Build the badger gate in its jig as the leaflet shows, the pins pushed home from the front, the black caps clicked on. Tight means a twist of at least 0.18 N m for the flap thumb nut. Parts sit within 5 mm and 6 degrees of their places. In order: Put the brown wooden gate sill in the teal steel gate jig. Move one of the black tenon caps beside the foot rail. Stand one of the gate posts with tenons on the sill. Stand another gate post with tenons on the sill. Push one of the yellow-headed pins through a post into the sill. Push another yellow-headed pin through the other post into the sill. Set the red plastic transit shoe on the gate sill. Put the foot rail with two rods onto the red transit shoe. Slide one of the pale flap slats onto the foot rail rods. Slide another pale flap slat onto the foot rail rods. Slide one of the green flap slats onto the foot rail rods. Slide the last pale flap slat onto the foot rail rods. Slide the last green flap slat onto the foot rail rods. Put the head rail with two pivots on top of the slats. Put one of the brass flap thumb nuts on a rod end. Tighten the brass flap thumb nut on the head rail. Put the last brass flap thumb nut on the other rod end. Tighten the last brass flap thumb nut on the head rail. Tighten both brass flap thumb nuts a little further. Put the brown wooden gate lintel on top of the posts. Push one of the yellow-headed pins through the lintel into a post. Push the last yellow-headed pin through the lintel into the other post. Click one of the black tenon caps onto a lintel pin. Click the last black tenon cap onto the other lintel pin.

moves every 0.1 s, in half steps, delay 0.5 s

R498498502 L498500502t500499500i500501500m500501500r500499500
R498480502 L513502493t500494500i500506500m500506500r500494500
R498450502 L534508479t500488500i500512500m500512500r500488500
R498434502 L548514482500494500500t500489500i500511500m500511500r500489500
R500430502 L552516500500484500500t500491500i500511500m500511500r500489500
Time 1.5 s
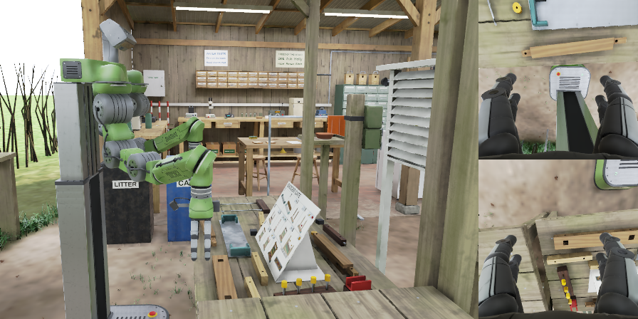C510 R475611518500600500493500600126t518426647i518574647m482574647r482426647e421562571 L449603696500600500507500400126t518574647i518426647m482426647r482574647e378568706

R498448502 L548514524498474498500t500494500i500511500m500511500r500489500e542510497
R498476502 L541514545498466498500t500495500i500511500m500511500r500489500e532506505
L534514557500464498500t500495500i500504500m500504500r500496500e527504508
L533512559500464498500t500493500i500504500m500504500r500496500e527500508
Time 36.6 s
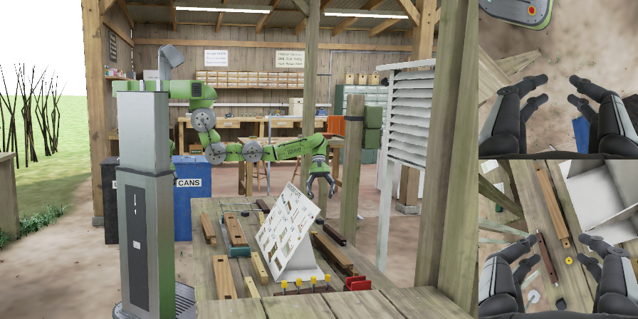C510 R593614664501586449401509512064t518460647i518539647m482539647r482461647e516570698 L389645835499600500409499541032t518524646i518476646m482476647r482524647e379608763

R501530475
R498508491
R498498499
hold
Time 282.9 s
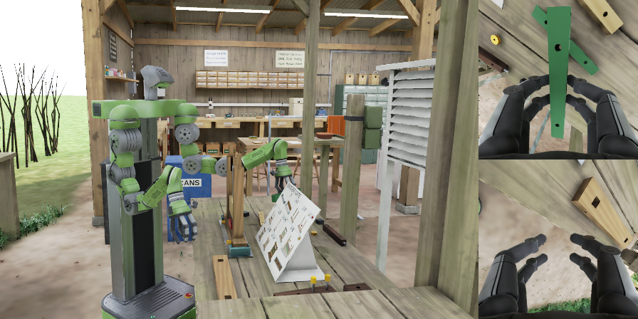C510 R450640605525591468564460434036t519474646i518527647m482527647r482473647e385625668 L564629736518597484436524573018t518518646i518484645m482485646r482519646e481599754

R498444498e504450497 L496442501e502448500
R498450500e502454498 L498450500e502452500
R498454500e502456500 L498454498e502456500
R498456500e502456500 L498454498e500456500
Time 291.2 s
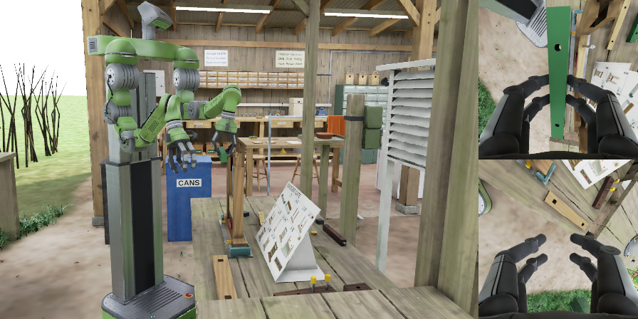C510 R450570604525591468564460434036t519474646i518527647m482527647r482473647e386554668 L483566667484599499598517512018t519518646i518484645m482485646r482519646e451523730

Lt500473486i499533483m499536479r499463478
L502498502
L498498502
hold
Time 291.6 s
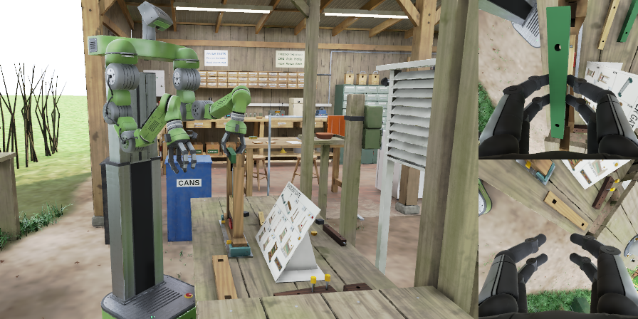C510 R450570604525591468564460434036t519474646i518527647m482527647r482473647e386554668 L494567668484599499598516512018t519518646i518484645m482485646r482519646e456522728

hold
L498504502502500500500
L498510502
L496516501
L496522503
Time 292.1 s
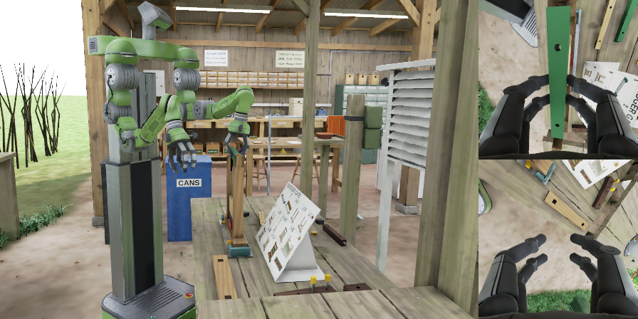C510 R450570604525591468564460434036t519474646i518527647m482527647r482473647e385554668 L496567669484599499598516512018t519518646i518484645m482485646r482519646e458522727

L499524504e498510502
L499524504e498506502
L498520502
L498516502
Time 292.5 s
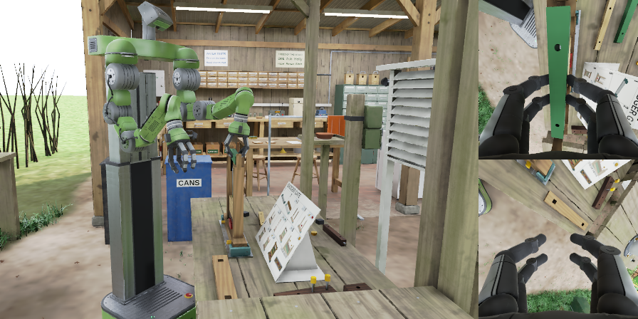C510 R450570604525591468564460434036t519474646i518527647m482527647r482473647e386554668 L496569669484599500598516512018t519518646i518484645m482485646r482519646e458523727

L498512502
L498510502i499533484m499536479r499463478
hold
hold
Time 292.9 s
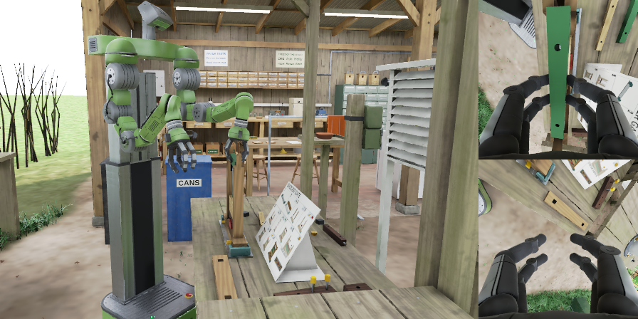C510 R450570604525591468564460434036t519474646i518527647m482527647r482473647e385554668 L496574669484599500598516512018t519518646i518484645m482485646r482519646e457525728

Li499533483m499536478r499463478
hold
hold
L499502504498500500500
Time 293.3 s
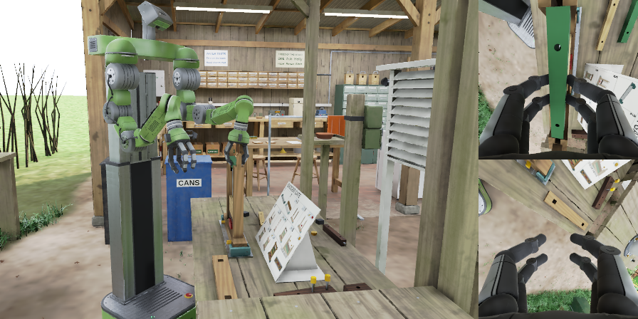C510 R450570604525591468564460434036t519474646i518527647m482527647r482473647e385554668 L496577669484599500598516512018t519518646i518484646m482485646r482519646e457527728

L499506504496500501500
L497514507496500501500
L499518506496500501500
L499520504
L498518502
L498510502
hold
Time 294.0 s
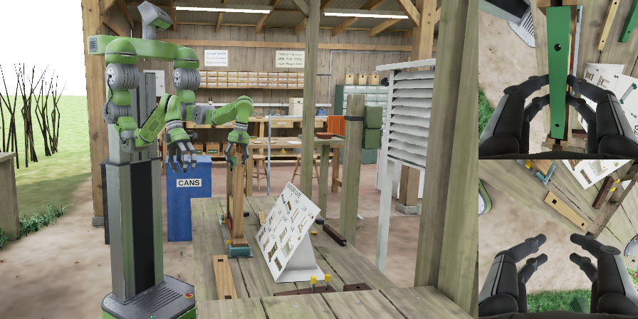C510 R450570604525591468564460434036t519474646i518527647m482527647r482473647e385554668 L496578669484599498598516512018t519518646i518484646m482485646r482519646e457528729

hold
L498498502
L498500500502500498500t500476488i499530486m499533482r499466482
L498510498505500495500t500480491i499523490m499527486r499472486
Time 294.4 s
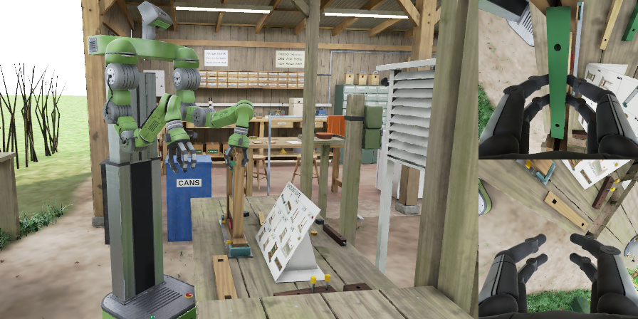C510 R450570604525591468564460434036t519474646i518527647m482527647r482473647e385554668 L496582670483599497598517511018t519518646i518484646m482485646r482519646e456531730

L498522498508500488500t500483493i499519493m499523489r499476489
L496530499508500476500t500485494i499516494m499520491r499479491
L494534499506500466500t500487494i499514495m499518492r499482492
L492536502505500462500t500488495i499512496m499517493r499483493
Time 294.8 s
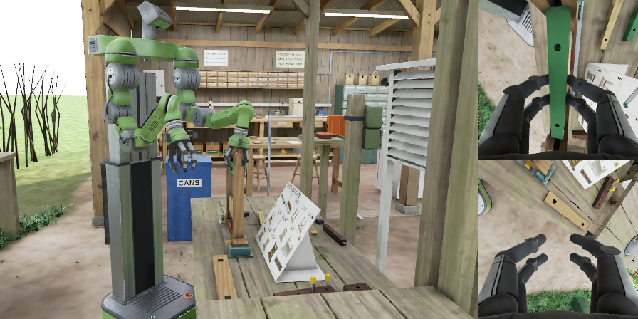C510 R450570604525591468564460434036t519474646i518527647m482527647r482473647e385554668 L496583670484599497598517511018t519518646i518484646m482485646r482519646e456532730

L492538502505500462500t500489496i499511496m499515494r499485494
L494542501505500462500i499510496m499514495r499485494
L496546501506500466500t500490497i499510497m499513496r499486495
L496560503504500479500i499510497m499512496r499486494
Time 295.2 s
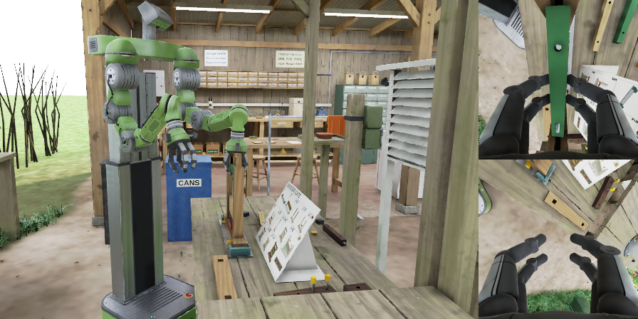C510 R450570604525591468564460434036t519474646i518527647m482527647r482473647e385554668 L496588669496600502599503512018t519518646i518483646m482484646r482519646e454534729

L500568502i499509497m499512496r499486494
L500570502498500500500i499509498m499511497r499486495
L500562502497500505500t500490496i499508498m499511497r499486495
L500540502i499510497m499511496r499485494
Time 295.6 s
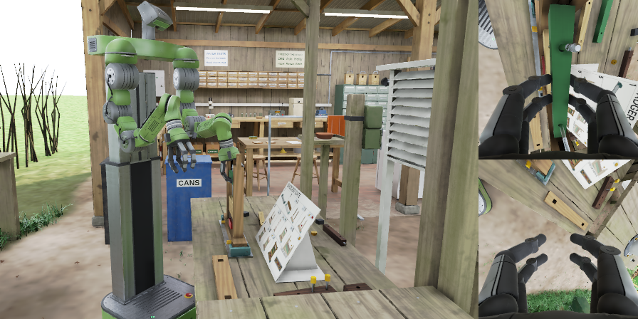C510 R450570605525591468564460434036t519474646i518527647m482527647r482473647e385554668 L496596669524597506596476512019t519519646i518483646m482485645r482520646e445542733

L498518502i499510497m499512496r499486495
L496508503i499510497m499512496r499486495
Li499510497m499511496r499487495
hold
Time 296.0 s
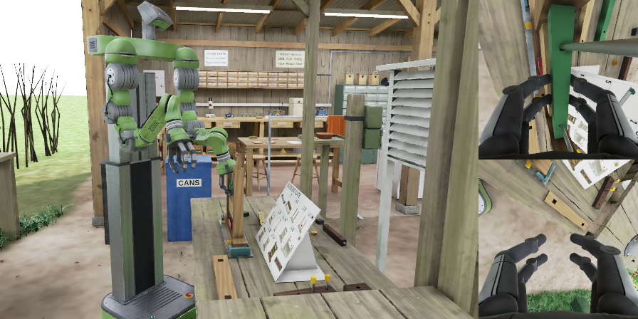C510 R450570604525591468564460434036t519474646i518527647m482527647r482473647e386554668 L496611669528596506595471511020t519518646i518482646m482484646r482520646e443548734

hold
Lm499511497r499486494
hold
Lt499493497i500507498m499508498r499490496
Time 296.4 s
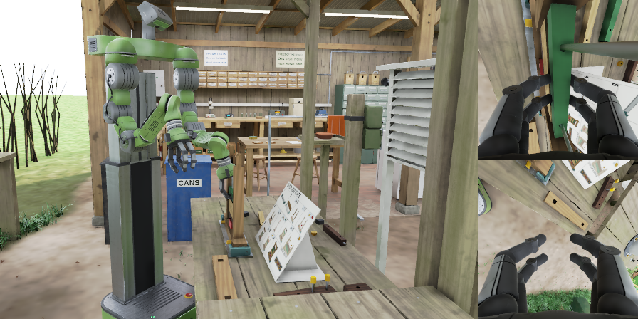C510 R450570605525591468564460434036t519474646i518527647m482527647r482473647e385554668 L496614669528596505595472511020t519519646i518483646m482484645r482520646e444549734

L498500502t500498499i500503499m500503499r500497499
Lt500501500i500499500m500500499r500501500
Lt500501500m500499500r500501500
Lt500501500i500498500m500498500r500501500
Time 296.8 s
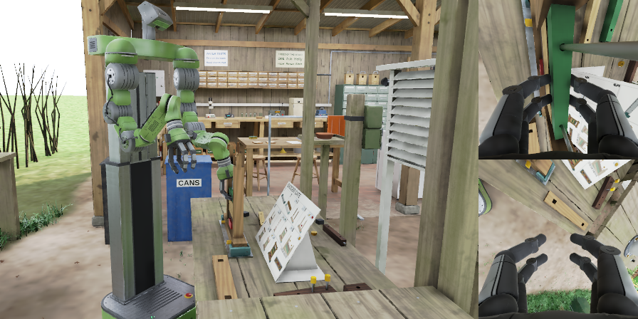C510 R450570604525591468564460434036t519474646i518527647m482527647r482473647e386554668 L496615669527596506595472511020t519519646i518483646m482484645r482520646e444550734

Lt500502500i500498500m500498500r500502500
Lt500506500i500493500m500493500r500506500
Lt500510500i500488500m500488501r500510500
Lm500489501r500508500
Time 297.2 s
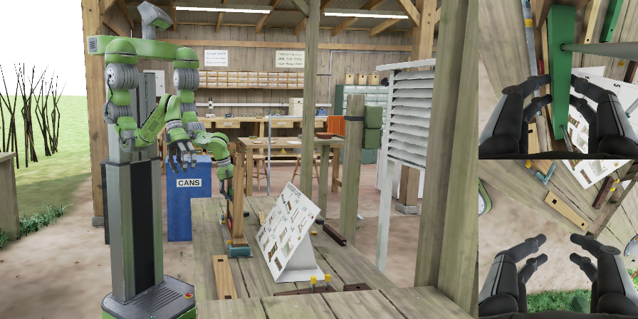C510 R450570604525591468564460434036t519474646i518527647m482527647r482473647e386554668 L496615669527596506595472511023t519520646i518481646m482483645r482522646e444550734

Lt499505500m500492501
hold
hold
L498498502
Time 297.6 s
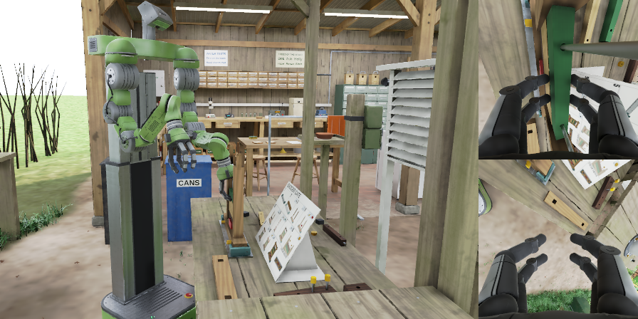C510 R450570604525591468564460434036t519474646i518527647m482527647r482473647e385554668 L496615669528596506595472511032t519525646i518477647m482478645r482526646e444550734

L490488500
L479474498
L465456497
L456444494
L464440493500500502500
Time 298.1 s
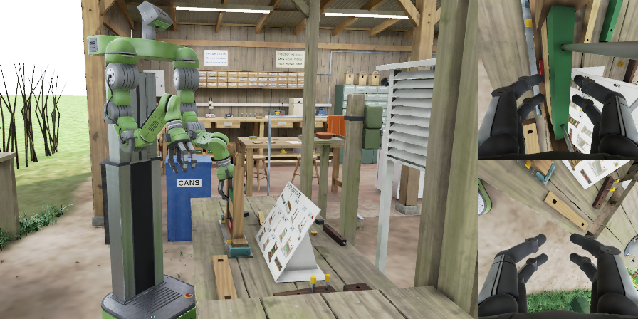C510 R450570604525591468564460434036t519474646i518527647m482527647r482473647e385554668 L496615669528596506595472511047t518532646i518468647m482469646r482532646e444550734

L489446496501500504500
L541462502502502510500
L588480511501502514500e548474472
L609492524499502516500e557476479
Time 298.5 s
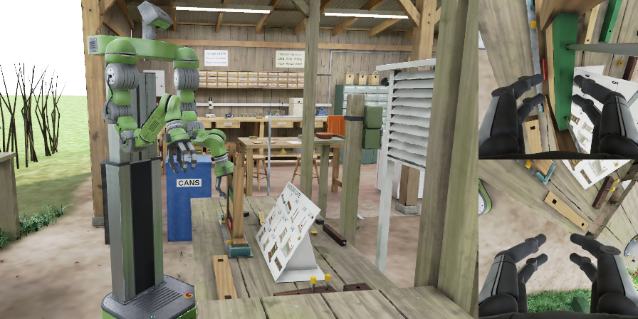C510 R450570604525591468564460434036t519474646i518527647m482527647r482473647e385554668 L491610668528596506595472511048t518532646i518468647m482469646r482532646e442549735

L607498536497502515500e557482489
L594504555494504513500e548490507
L579510572494504511500e541498521
L565522583494504511500e532504528
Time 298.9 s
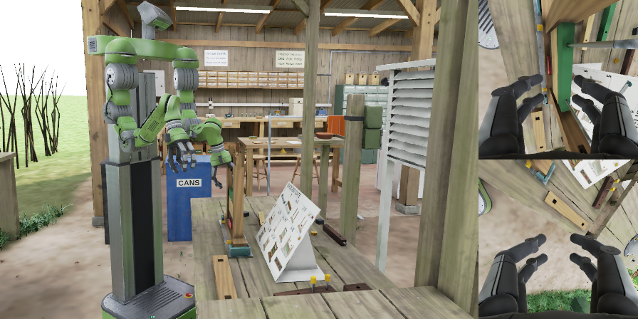C510 R450570604525591468564460434036t519474646i518527647m482527647r482473647e386554668 L490599667524597506596475511048t518532646i518468647m482469646r482532646e443545733

L556534587494506511500e526506532
L547552583496506509500
L537568576497504507500
L525580566499504504500
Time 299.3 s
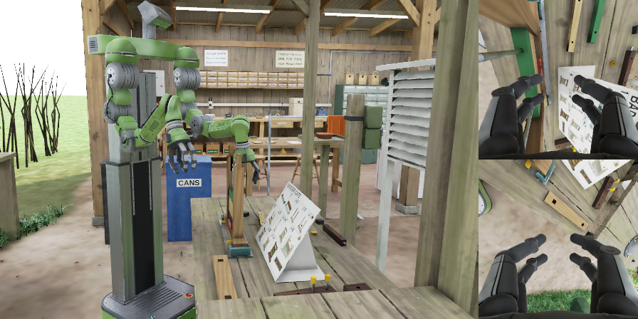C510 R450570604525591468564460434036t519474646i518527647m482527647r482473647e385553668 L513599674512599504599487509048t518532646i518468647m482469646r482532646e455540731

L513588559500504502500
L506594552
L499596547502502500500
L495586540502502500500
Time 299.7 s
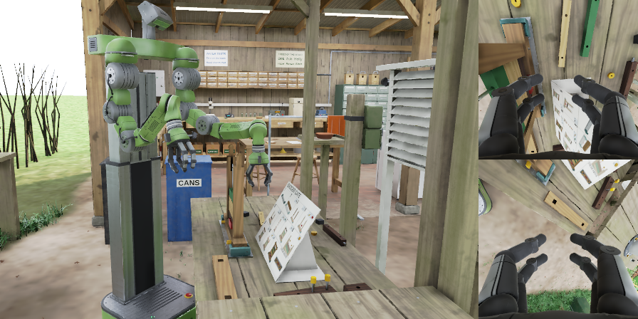C510 R450570605525591468564460434036t519474646i518527647m482527647r482473647e385554668 L526607692503600499600497505048t518532646i518468647m482469646r482532646e461542737

L496570531502502498500
L496540519502502498500
L497512507
hold
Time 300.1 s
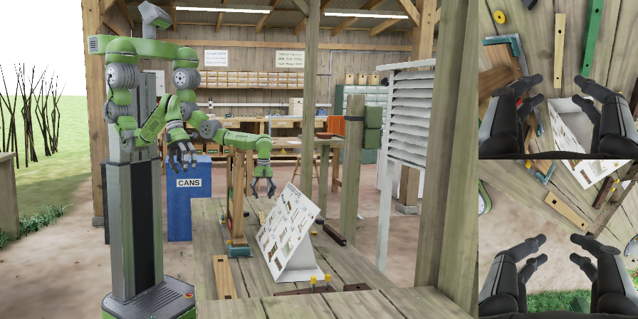C510 R450570604525591468564460434036t519474646i518527647m482527647r482473647e385554668 L531626705500600499600500503048t518532646i518468647m482469646r482532646e464547742

hold
hold
hold
L498498498
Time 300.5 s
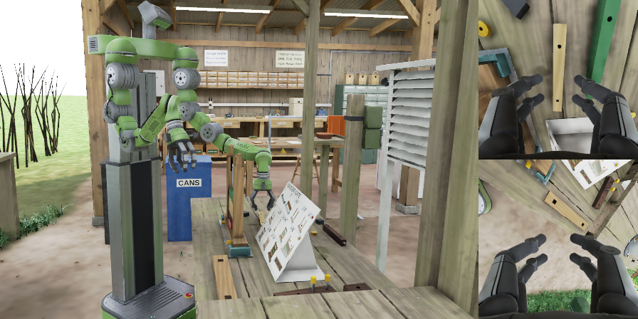C510 R450570605525591468564460434036t519474646i518527647m482527647r482473647e385554668 L530641712500600500600500501048t518532646i518468647m482469646r482532646e465551743

hold
hold
hold
L500510500
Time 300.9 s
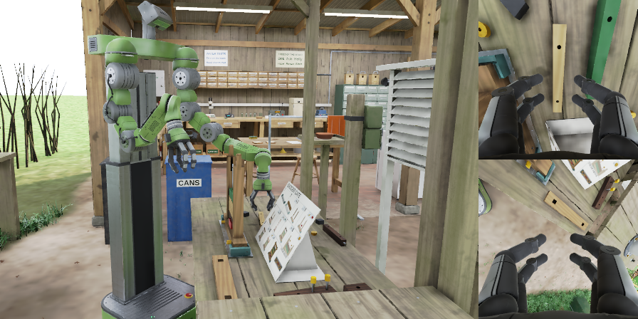C510 R450570605525591468564460434036t519474646i518527647m482527647r482473647e385554668 L530641712500600500600500501048t518532646i518468647m482469646r482532646e465551743

L500526500
L498540500
L498548500
L498550500
L500544502
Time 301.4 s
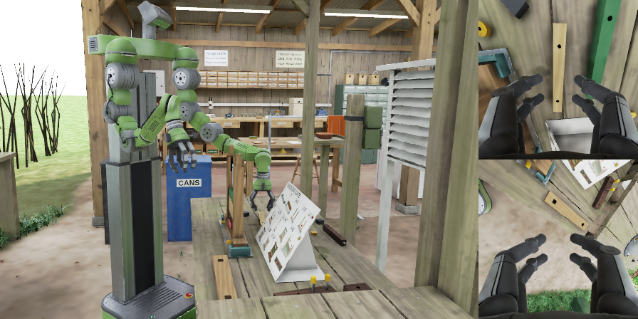C510 R450570605525591468564460434036t519474646i518527647m482527647r482473647e385554668 L530641712500600500600500501048t518532646i518468647m482469646r482532646e465551743

L498530502
L498516500
L498508500
L498500500
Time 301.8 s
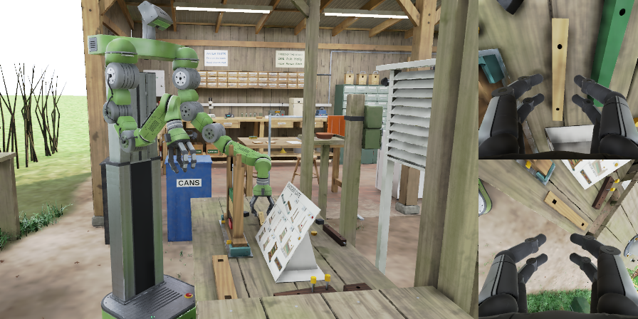C510 R450570605525591468564460434036t519474646i518527647m482527647r482473647e385554668 L530650712500600500600500501048t518532646i518468647m482469646r482532646e468552741

hold
hold
Lt500497500i500503500m500503500r500498500
Lt500495500i500505500m500505500r500496500
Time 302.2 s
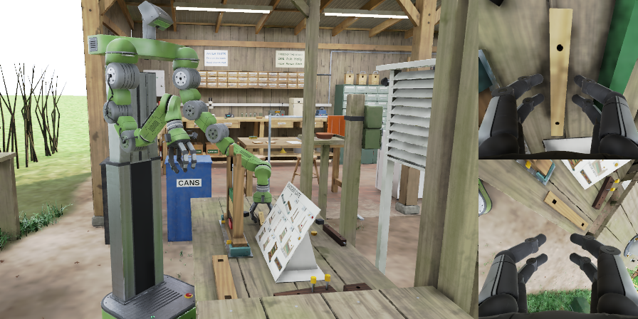C510 R450570605525591468564460434036t519474646i518527647m482527647r482473647e385554668 L530657712500600500600500501048t518532646i518468647m482469646r482532646e472552739

hold
Lt500495500i500505500m500505500r500496500
Lt500495500i500505500m500505500r500496500
Lt500495500i500505500m500505500r500496500
Lt500495500i500505500m500505500r500496500
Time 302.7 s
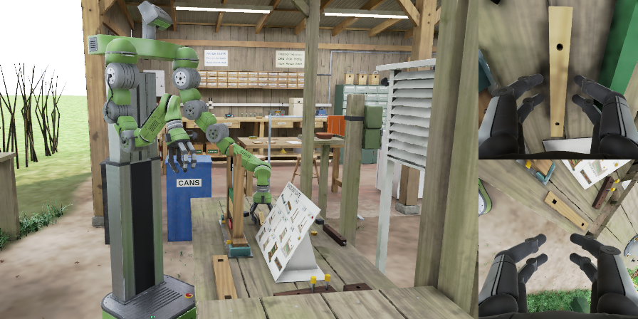C510 R450570605525591468564460434036t519474646i518527647m482527647r482473647e385554668 L530658712500600500600500501047t518531646i518469647m482469646r482532646e472552739

Lt500495500i500505500m500505500r500496500
Lt500495500i500505500m500505500r500496500
Lt500495500i500505500m500505500r500496500
Lt500501500i500502500m500499500r500496500
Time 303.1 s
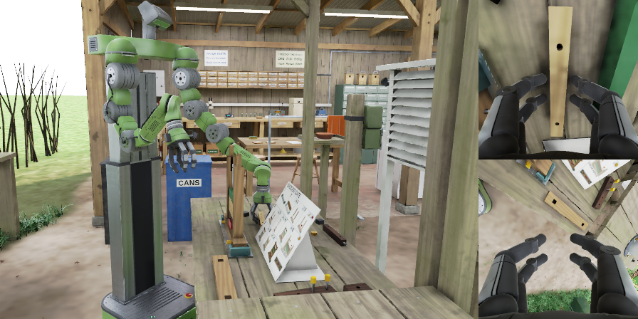C510 R450570605525591468564460434036t519474646i518527647m482527647r482473647e385554668 L530658712500600500600500501034t518525646i518475647m482475646r482527646e472552739

Lt500501500i500500499m500499500r500496501
Lr500496501
Lt500493498i500509497m500508497r500494498
Lt500483493i500524490m500524490r500479490
